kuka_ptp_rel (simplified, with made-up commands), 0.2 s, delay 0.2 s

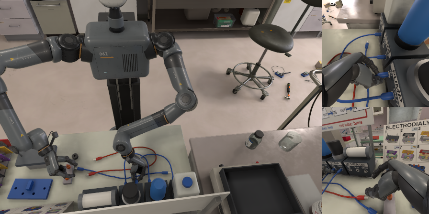R joints 78 84 -126 97 -119 -22 -97, 487 -265 955, 6 67 -74, 100 -9 0, 19, tips 26 20 124, 26 72 125, 6 40 65, -13 38 59. L joints 64 28 -97 95 42 -84 -148, 547 30 902, 58 -25 -77, 19 -88 43, 0, tips 23 -33 125, 24 -56 122, 6 -40 65, -13 -38 59. Torso joints 793. Base. Camera 918 36 1937, -61 14 -78, 15 99 6

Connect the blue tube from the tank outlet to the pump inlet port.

R: PTP_REL {A1 -0.04, A2 0.28, A3 0.07, A4 0.32, A5 0.11, A6 0.07, A7 -0.34}
R: GRIP(19.1)
L: PTP_REL {A1 -0.08, A2 0.12, A3 -0.08, A4 0.29, A5 -0.19, A6 -0.07, A7 0.23}
L: SET_thumb({thumb_x 1.4, thumb_y -3.3, thumb_z -1.2})
SET_base({forward 0.3, left 0.0, turn_left -0.02})
